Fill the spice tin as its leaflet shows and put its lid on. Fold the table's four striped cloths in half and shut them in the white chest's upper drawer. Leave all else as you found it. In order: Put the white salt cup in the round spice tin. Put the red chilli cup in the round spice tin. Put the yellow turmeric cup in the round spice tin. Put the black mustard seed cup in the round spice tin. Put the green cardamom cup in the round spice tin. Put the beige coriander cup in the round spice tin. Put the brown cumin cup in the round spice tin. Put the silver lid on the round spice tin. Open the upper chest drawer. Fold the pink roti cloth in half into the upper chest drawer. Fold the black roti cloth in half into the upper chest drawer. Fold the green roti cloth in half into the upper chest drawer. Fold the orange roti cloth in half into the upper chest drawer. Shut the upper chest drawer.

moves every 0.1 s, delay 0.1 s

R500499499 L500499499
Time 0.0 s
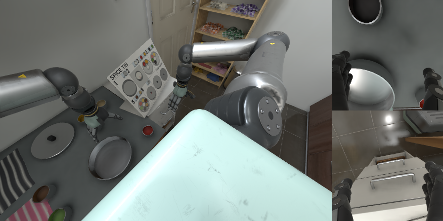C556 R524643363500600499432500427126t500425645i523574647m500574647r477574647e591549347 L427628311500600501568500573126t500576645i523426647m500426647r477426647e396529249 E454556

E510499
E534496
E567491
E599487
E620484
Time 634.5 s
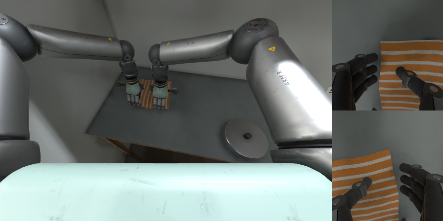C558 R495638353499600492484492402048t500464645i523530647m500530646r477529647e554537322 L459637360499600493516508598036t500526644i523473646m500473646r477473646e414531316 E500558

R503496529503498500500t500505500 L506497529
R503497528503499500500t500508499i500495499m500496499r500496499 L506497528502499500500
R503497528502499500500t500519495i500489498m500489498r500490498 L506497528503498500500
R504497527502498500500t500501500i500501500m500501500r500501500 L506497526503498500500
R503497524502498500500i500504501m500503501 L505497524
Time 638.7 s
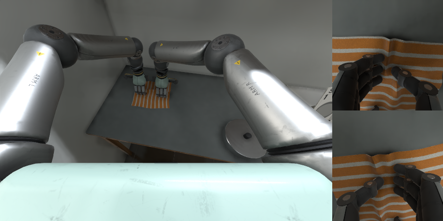C558 R495645373500600498488498401014t500485643i523519646m500517646r477517646e541544321 L461644380500600498512502599013t500515643i523486646m500485646r477484646e429540322 E500558

Rt500502500i500496500 Lt500499500
R501501499i500496499m500499500
Rm500499500r500499500 Lt500498500i500502500m500502500r500502500
Ri500495499m500498500r500499500
Rt500501500 Lt500497499i500503499m500503499
Rr500499500 L501500499r500503499
Rt500502500r500499500 Lt500497499
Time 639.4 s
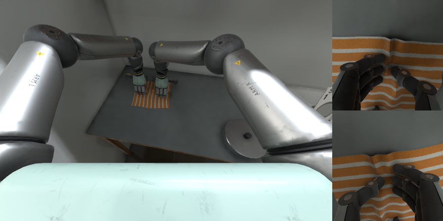C558 R495645373500600498488498401010t500486643i523518646m500514646r477515646e541544321 L461644380500600498512502599009t500514643i523489645m500487645r477486646e429540322 E500558

R501500499r500498500 Lm500502500
Ri500496500m500499500 Li500501500
Ri500496500m500498500
Rt500502500r500499500
R501501498r500499500 Lm500501500r500501500
Ri500495499m500499500
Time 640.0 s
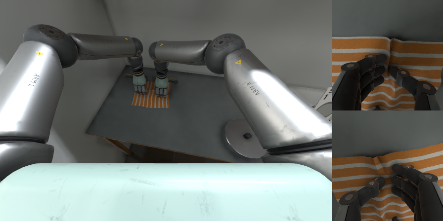C558 R495645373500600498488498401007t500488643i523516646m500513646r477513646e542544321 L462644380500600498512502599007t500513643i523490645m500488645r477488645e429540321 E500558

Rt500502500m500499500r500498500
Rm500498500 Lt500498500i500501500r500501500
hold
Ri500495500r500499500
Rt500502500m500499500r500499500 Li500501500m500501500r500502500
Rt500502499i500495499 Lt500499500
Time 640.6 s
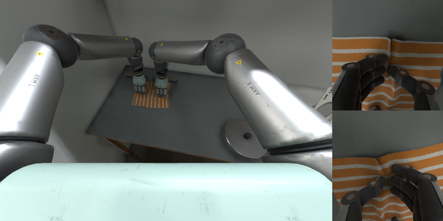C558 R495645373500600498488498401003t500490643i523515647m500511646r477511646e542544321 L462644380500600498512502599005t500511643i523491645m500489645r477489645e428540322 E500558

R501501500t500502499i500495499m500499500r500498500
Ri500495499m500498500 Lt500499500i500501500m500501500
Ri500495499 Lr500502500
Lt500499500m500501500
Rt500502500i500495499 Lt500497501i500500501m500504499
Rr500499500
